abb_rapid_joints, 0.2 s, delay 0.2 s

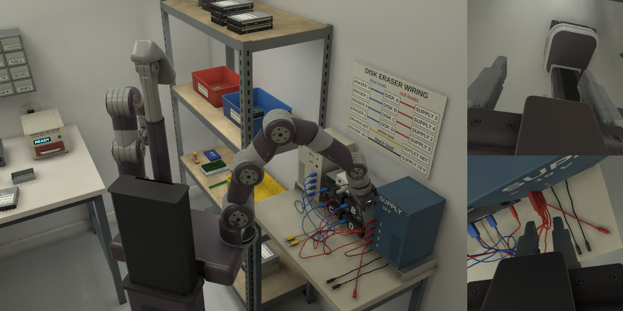R joints 72 13 9 106 11 37 -20, 217 -584 214, 19 -23 -95, -85 -52 -4, 22. L joints 15 5 -12 132 0 54 -15, 322 258 241, 0 0 -100, 0 -100 0, 94. Torso joints 652. Base. Camera -995 -553 1138, 81 29 -51, 31 -95 -4
T_ROB_R: MoveAbsJ [71.6,12.8,9.0,105.7,10.5,36.6,-20.4], vmax, fine, tool0;
T_ROB_R: g_MoveTo 21.6;
T_ROB_L: MoveAbsJ [14.8,5.5,-12.2,132.4,-0.1,54.3,-14.7], vmax, fine, tool0;
T_ROB_L: g_MoveTo 94.0;
Set_torso [651.9];
Set_base [0.0,0.0,0.0];

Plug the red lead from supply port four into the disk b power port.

T_ROB_R: MoveAbsJ [75.1,11.1,8.2,107.4,-2.1,44.3,26.9], vmax, fine, tool0;
T_ROB_R: g_MoveTo 22.1;
Set_base [0.1,0.0,0.0];
